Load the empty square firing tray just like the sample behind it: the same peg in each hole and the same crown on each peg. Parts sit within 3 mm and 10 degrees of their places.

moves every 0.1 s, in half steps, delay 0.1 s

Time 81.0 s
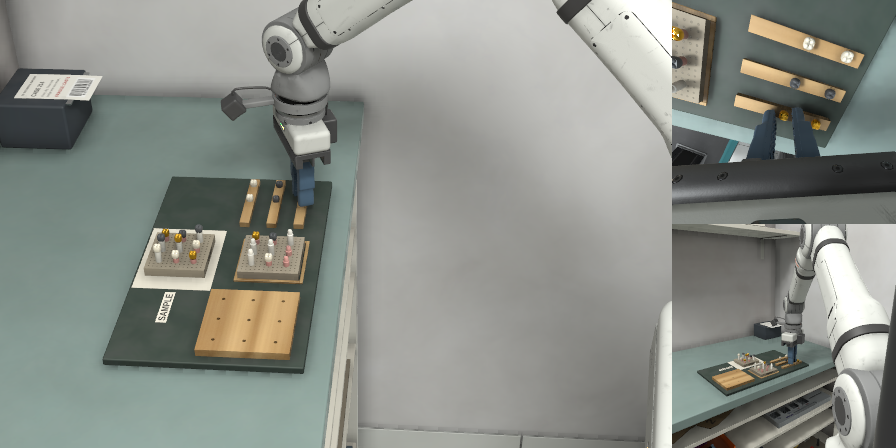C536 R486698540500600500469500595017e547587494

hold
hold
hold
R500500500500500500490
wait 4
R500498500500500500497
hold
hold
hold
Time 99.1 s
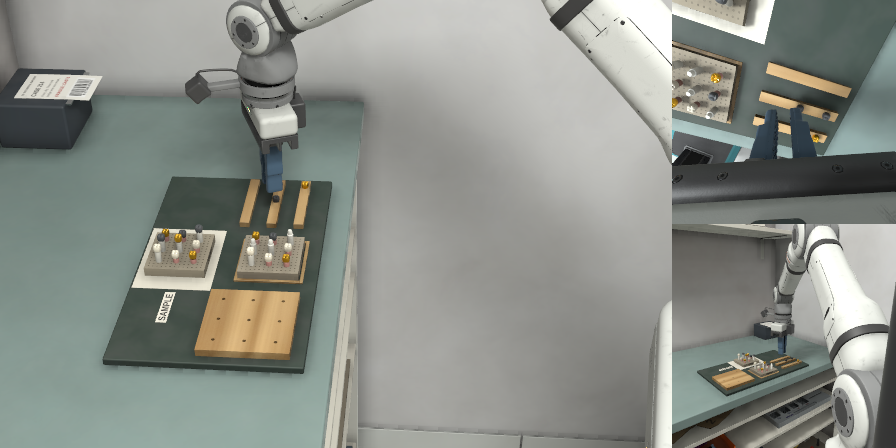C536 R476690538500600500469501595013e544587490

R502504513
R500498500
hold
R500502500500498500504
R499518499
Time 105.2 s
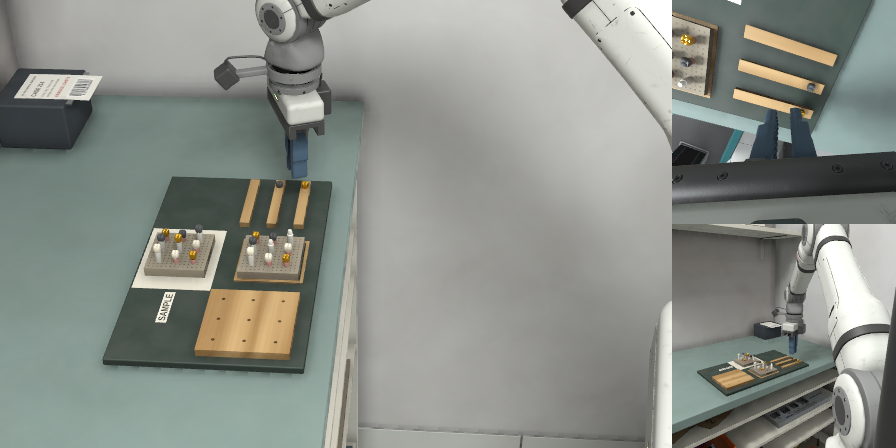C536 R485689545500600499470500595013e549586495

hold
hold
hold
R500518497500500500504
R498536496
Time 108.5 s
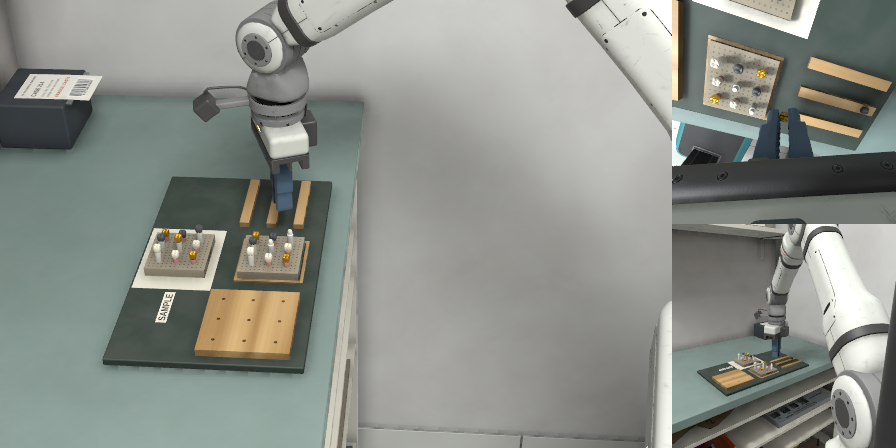C536 R479689521500600500471500596009e547580482

R489508454499502499500
hold
R500500500
hold
hold
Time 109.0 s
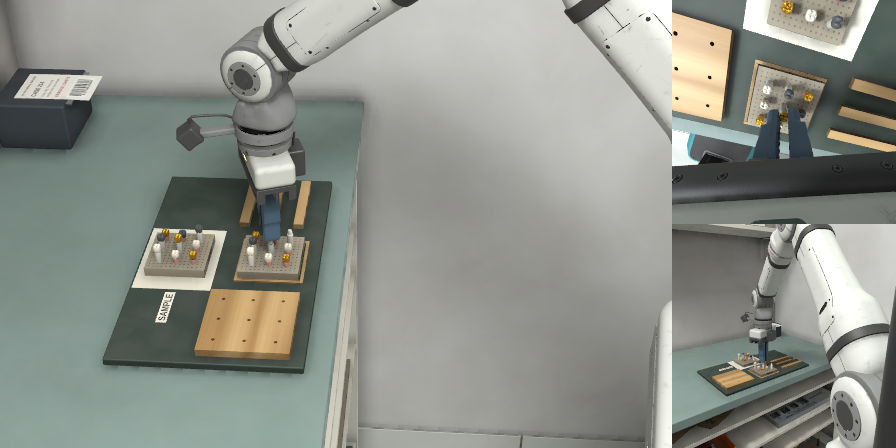C536 R477691510500600500472500596009e545579477

R500502500
R501506501
R500512500
R500514500
hold
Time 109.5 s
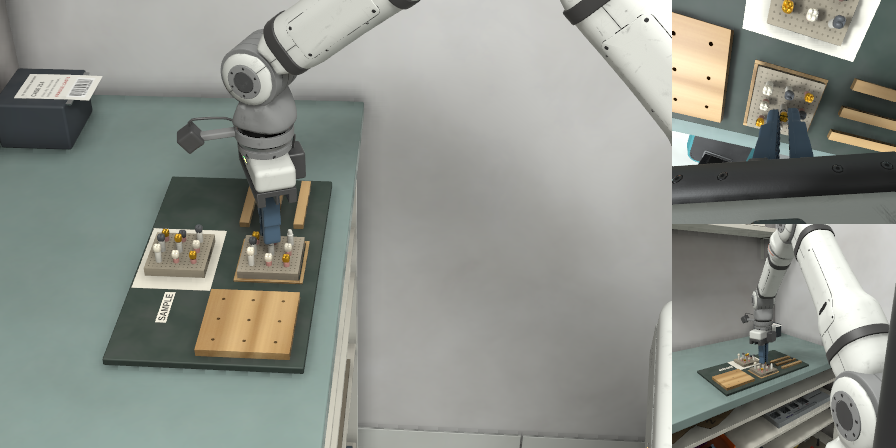C536 R476692510500600500472500596009e545580478

hold
hold
R500502500500500500504
hold
hold
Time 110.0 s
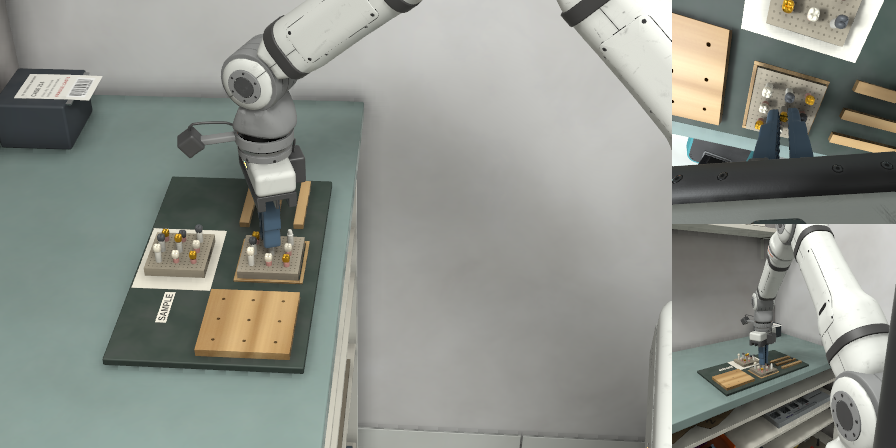C536 R476693510500600500472500596009e545580478

hold
hold
hold
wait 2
R500486500
R502474504
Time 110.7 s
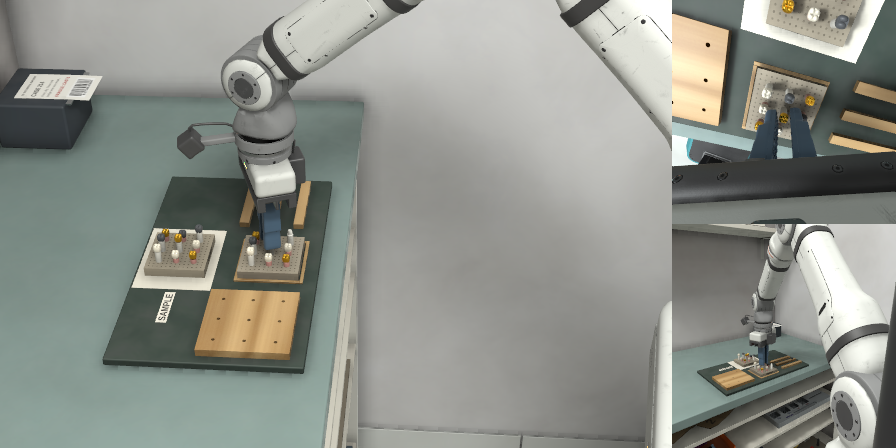C536 R476693510500600500472500596013e544580478

R501476528
R502484557500498500500
R503492585500498500500
R503492602501498501500
R504498607500498500500
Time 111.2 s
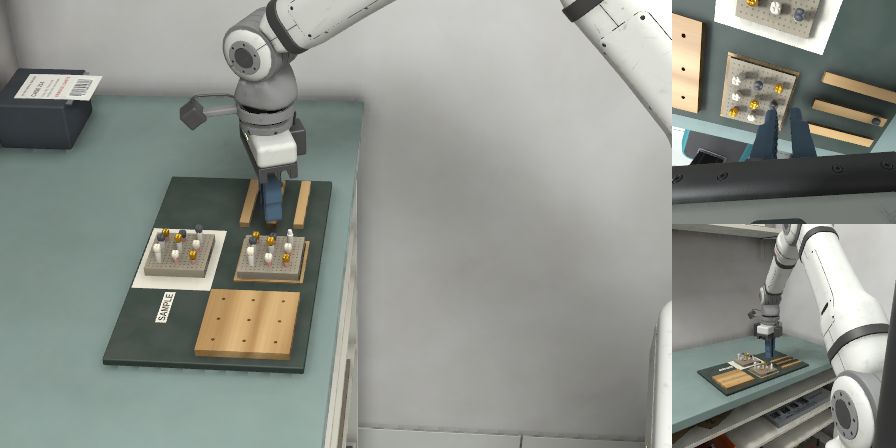C536 R477688521500600500471500596013e546581483

R502504609500498500500
R503514599500498500500
R503516582501498501500
R500512547503498500500
R500504514
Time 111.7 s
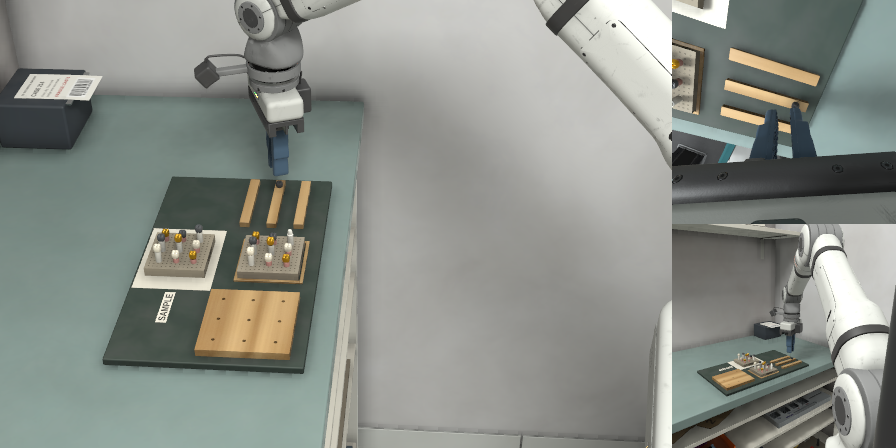C536 R477690548500600499469501595013e544592497

hold
R501498499
R500502500500500500504
R500518497
R500534497
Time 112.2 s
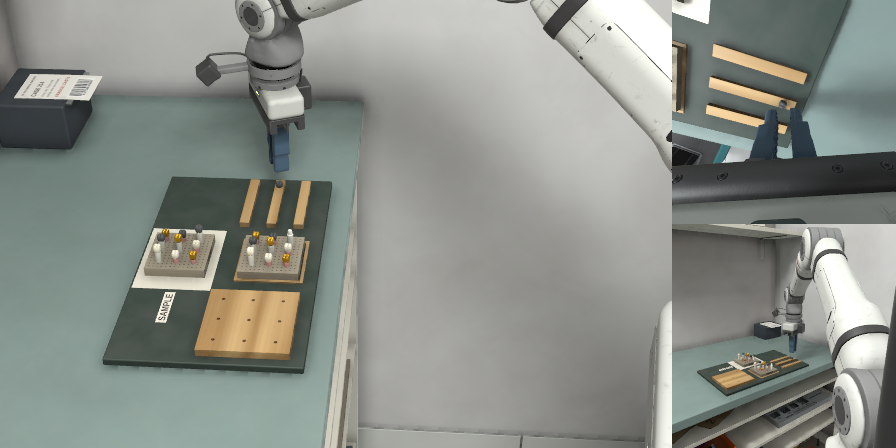C536 R477691550500600500469500595014e544593498

R501534499
R500524500
R500512500
hold
hold
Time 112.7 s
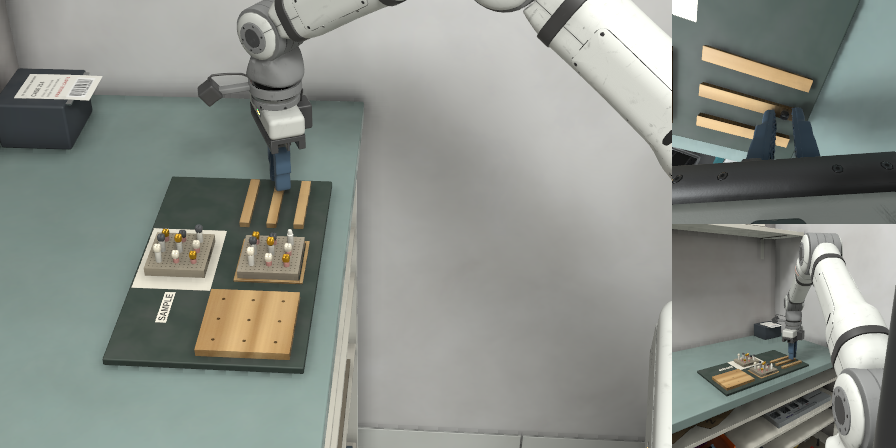C536 R478698550501600500469500595017e542596499

hold
hold
R500500500500500500490
hold
hold
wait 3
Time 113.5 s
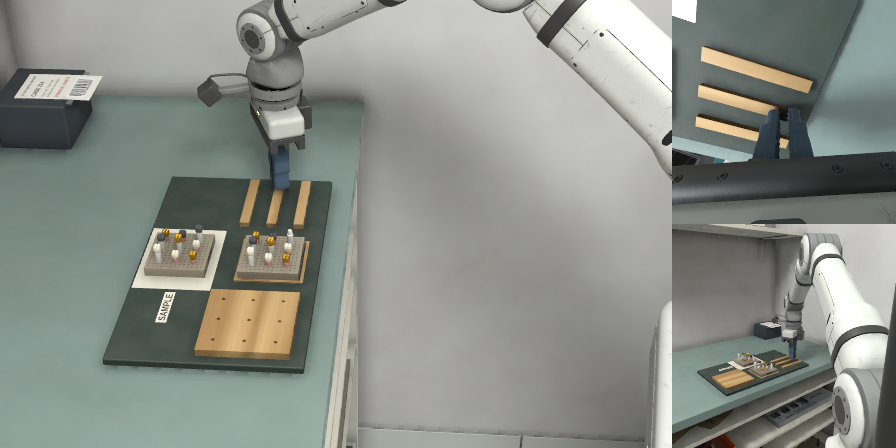C536 R477698550500600500469500595009e542596499

R500500500500500500497
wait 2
R501482499
R501464496
R503456476
R507460452500502500500
R512474426
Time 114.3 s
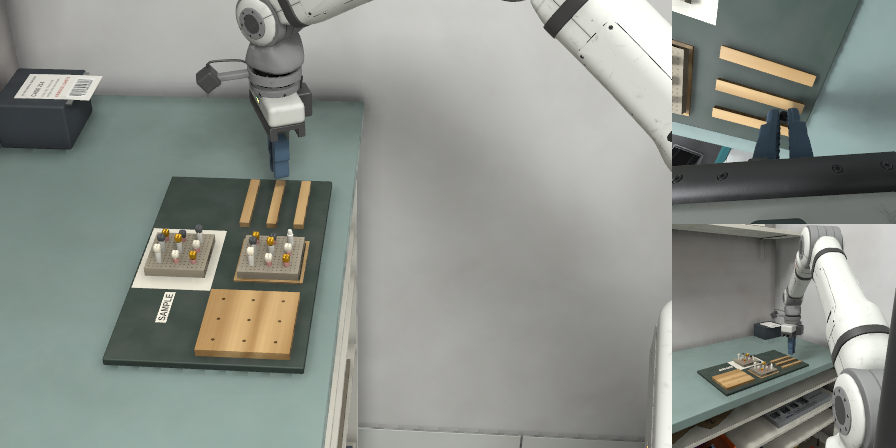C536 R478691547500600500469500595009e544593497

R514486412500502500500
R514498406
R514504406497502500500
R513510413497504500500
R512510429
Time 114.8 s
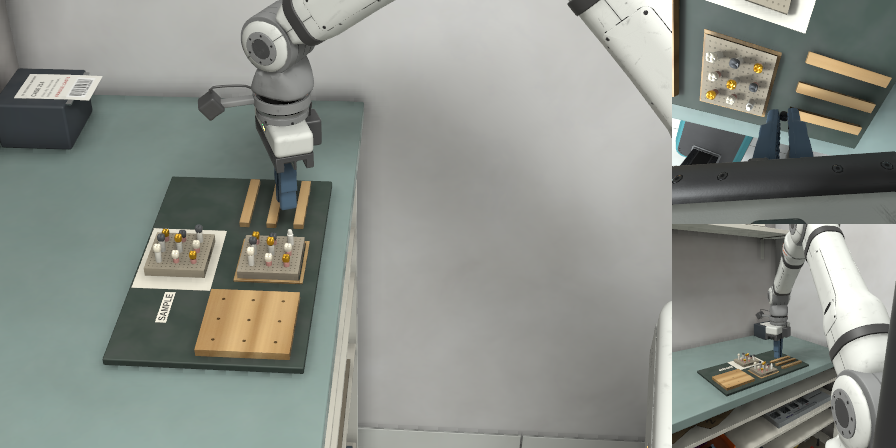C536 R481689523500600500471500596009e548580484

R507506457
R502502486500500500500
R500500500
hold
hold
hold
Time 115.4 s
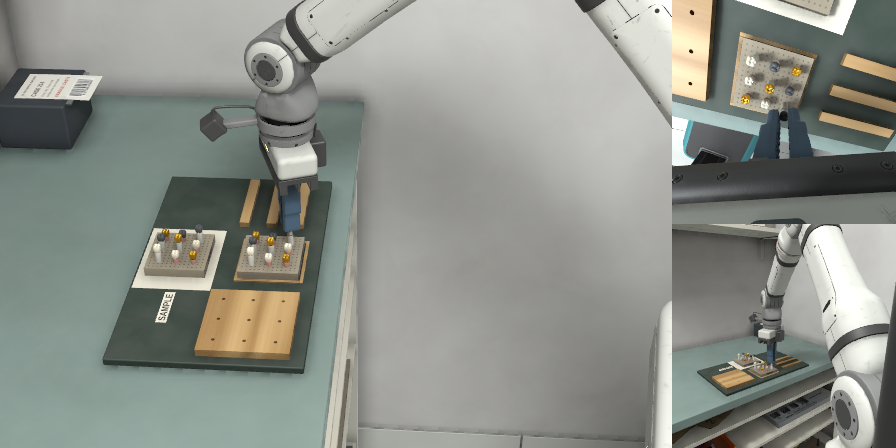C536 R483690515500600500472500596009e549577479

R500504500
R500508500
R500512500
R501512501
R501508501
hold
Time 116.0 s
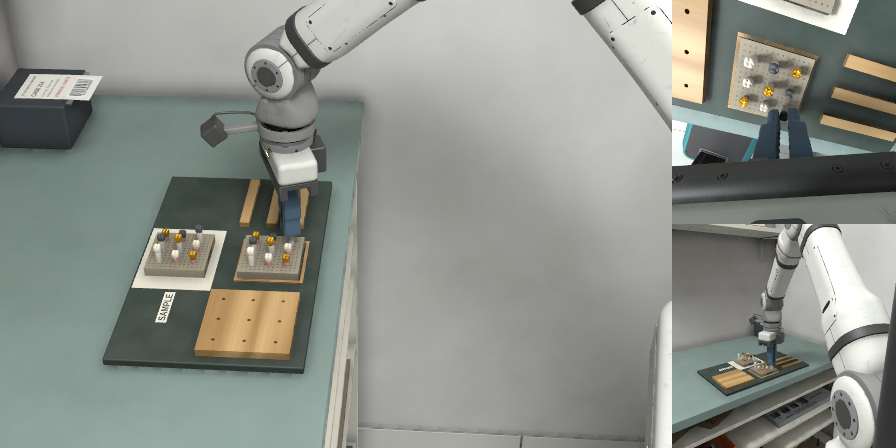C536 R483693515500600500472500596009e548578480

R500502500
hold
R500502500500500500504
hold
hold
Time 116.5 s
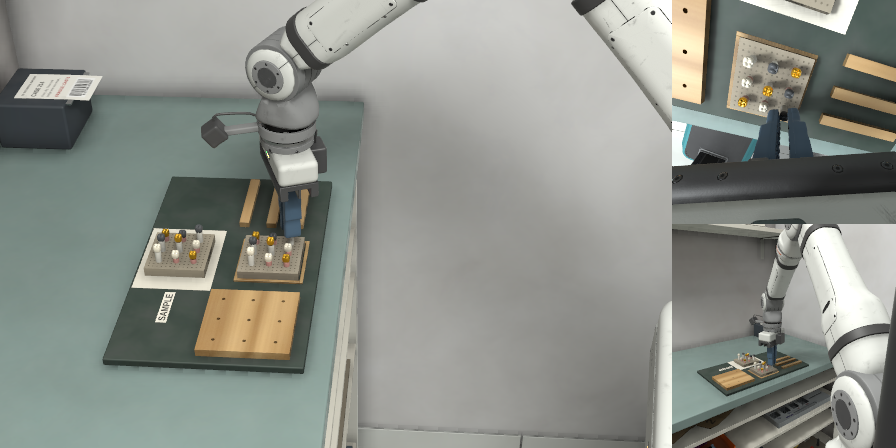C536 R483693515500600500472500596009e548578480

hold
hold
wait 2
R500480500
R500464500
R501472499
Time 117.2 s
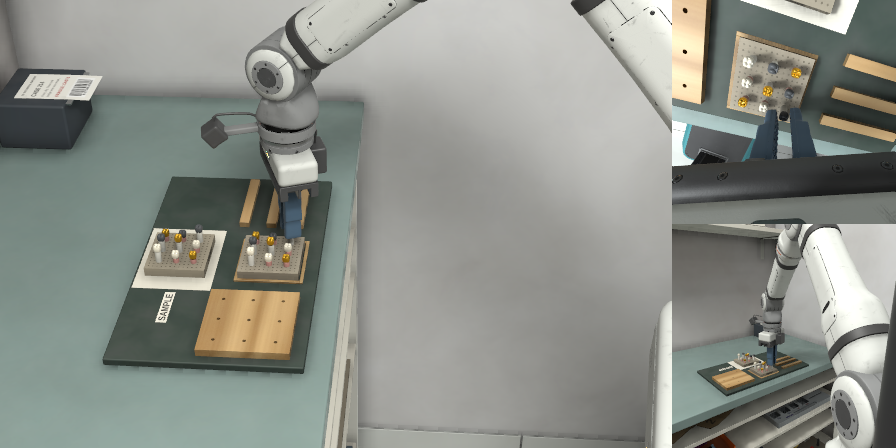C536 R483692515500600500472500596013e548578480

hold
hold
R500500500
R500496500500500500540
R500480500500500500540
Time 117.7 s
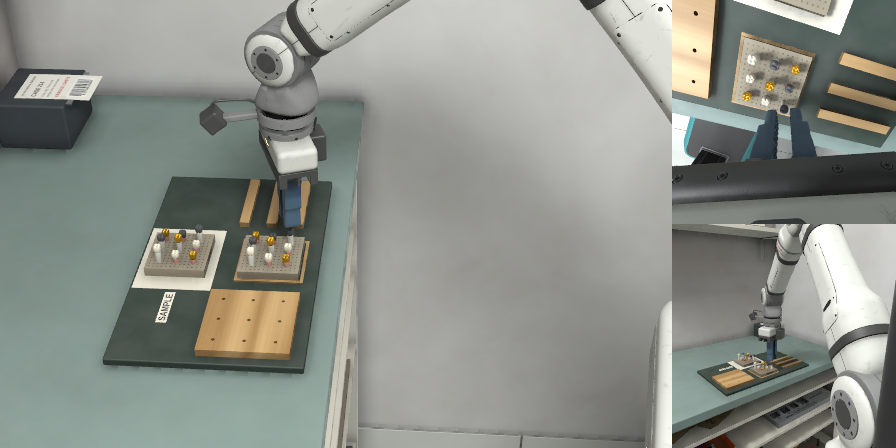C536 R483688515500600500472500596013e550576479

R499460499500500500540
R494444495500500500540
R490438490500500500540
R484436485500500500540
R481438482500500500540
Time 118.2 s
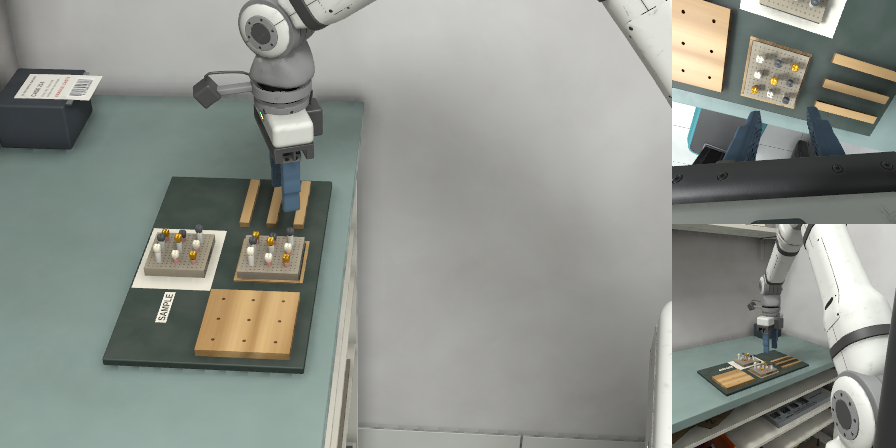C536 R481677514500600500472500596051e553573477

R481448482500500500540
R484460485499500499540
R491478492499500499533
R497492497500500500500
hold
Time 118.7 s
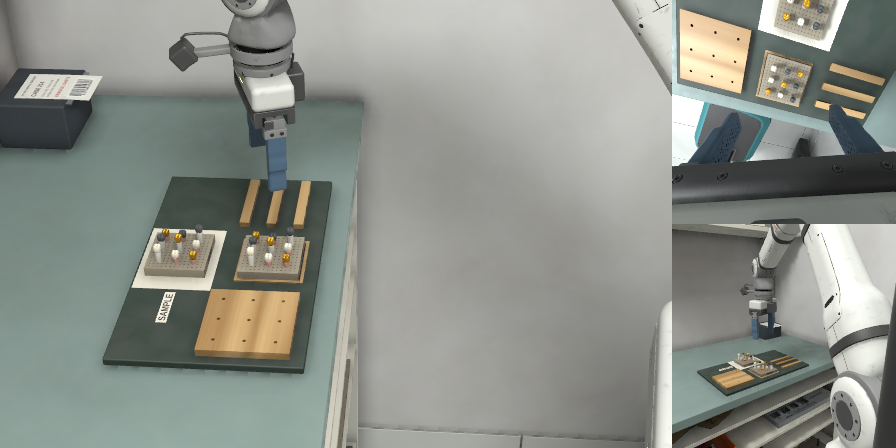C536 R477665510500600500472500596096e554571473

hold
hold
hold
hold
hold
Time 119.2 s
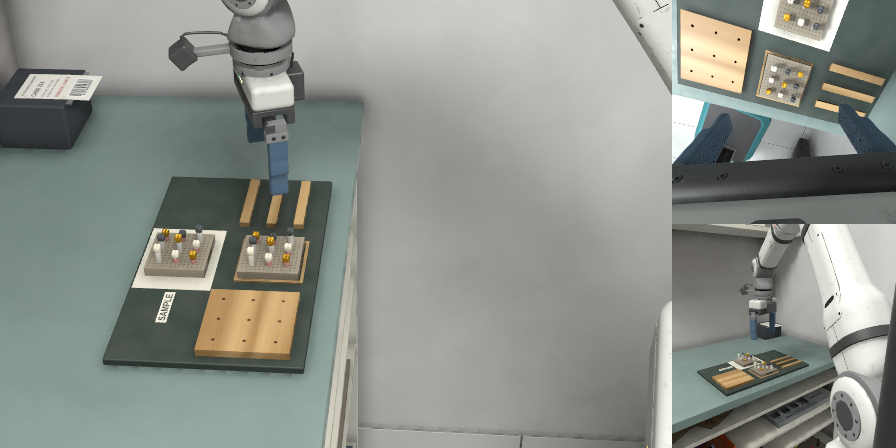C536 R477665510500600500472500596110e554571473

hold
hold
hold
hold
hold
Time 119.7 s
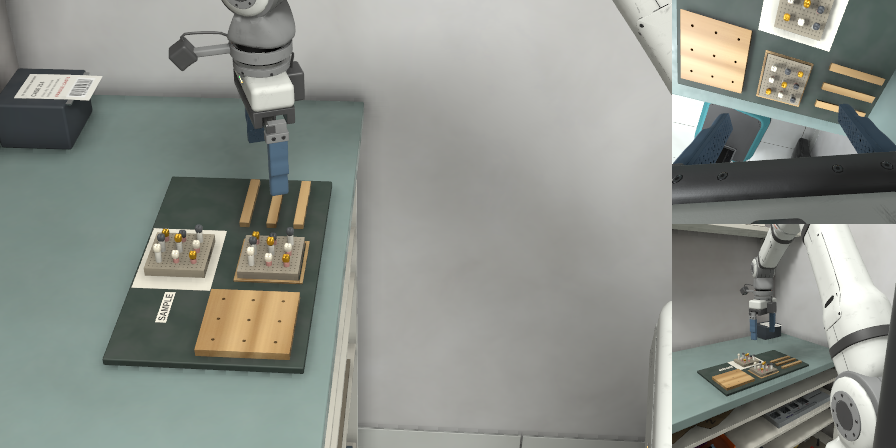C536 R477665510500600500472500596110e554571473

done
